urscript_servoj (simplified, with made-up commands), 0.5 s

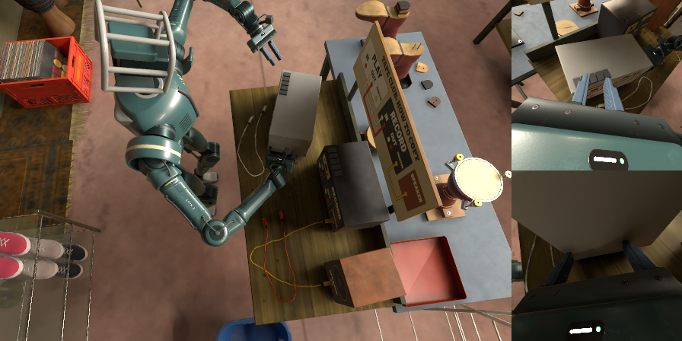R joints 64 48 -79 97 -69 41 -51, 495 -76 57, 16 79 -59, 98 -19 0, 90. L joints 125 81 -112 125 -79 43 1, 463 228 270, 60 -55 -58, -68 -74 0, 26. Torso joints 448. Base. Camera 385 -591 1215, 0 35 -94, 100 1 0
right: servoj([1.1145, 0.8436, -1.3788, 1.6905, -1.2006, 0.7141, -0.8971])
right: rq_move(47)
left: servoj([2.1785, 1.4214, -1.9467, 2.1766, -1.3858, 0.7511, 0.0149])
left: rq_move(194)
set_torso([0.448])
set_base([0.000, 0.000, 0.0000])

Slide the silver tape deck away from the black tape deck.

right: servoj([1.1195, 0.8031, -1.3842, 1.6814, -1.2121, 0.7034, -0.8818])
left: servoj([2.1774, 1.4232, -1.9470, 2.1753, -1.3831, 0.7506, 0.0105])
set_base([0.000, 0.000, -0.0001])
